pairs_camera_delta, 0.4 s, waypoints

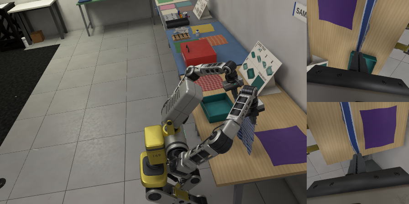R 526 100 1272, 35 71 61, 93 -36 -11, 2. L 497 -35 1463, 35 76 55, -93 35 11, 2. Base. Camera 2006, -15 -79 -59

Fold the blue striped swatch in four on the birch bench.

R: position x=+19 y=-2 z=+0 rotation rx=+0.2 ry=+1.5 rz=-2.1 grip=-2 | L: position x=+18 y=-4 z=+2 rotation rx=+0.6 ry=+1.6 rz=-2.3 grip=-2 | base forward=+0 left=+0 turn_left=+0.0
